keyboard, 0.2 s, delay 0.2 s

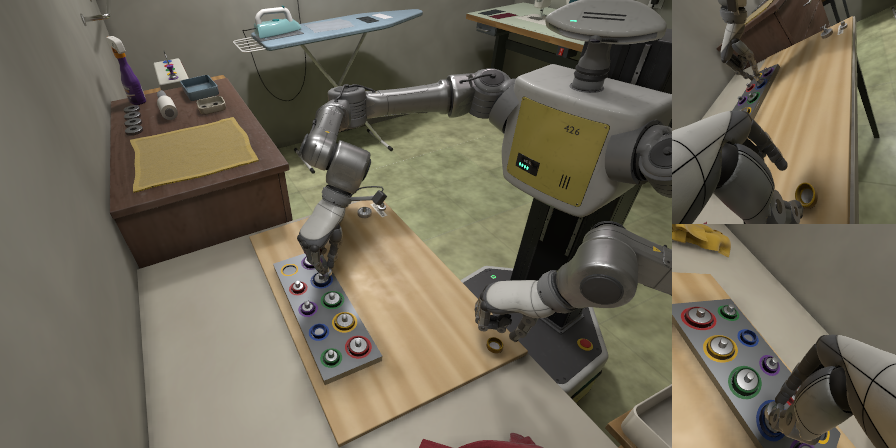R -66 633 647, 1 100 1, -72 1 -69, 0, tips 17 38 134, 18 61 135, 7 48 68, -11 46 60. L 259 642 469, 0 100 0, 89 0 -46, 24, tips 14 -23 134, 16 -79 136, 7 -47 80, -11 -44 71. Base. Camera 713, -4 62 78, 100 7 0

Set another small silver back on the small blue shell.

R> a5 s42 q1 x1
